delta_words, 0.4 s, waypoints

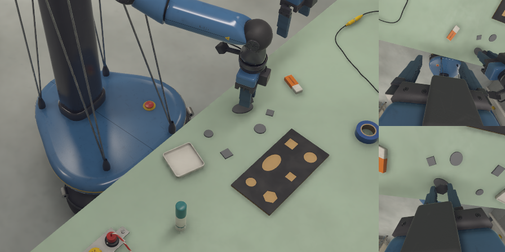R 179 1245 1062, 0 100 0, -40 1 -92, 29. L 294 1114 1211, 0 100 0, -62 0 -79, 94. Camera 1295, 2 79 61, 100 -2 0

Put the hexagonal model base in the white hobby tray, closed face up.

R left 95 up 12 near 99 tipaway 0 close 6 L right 1
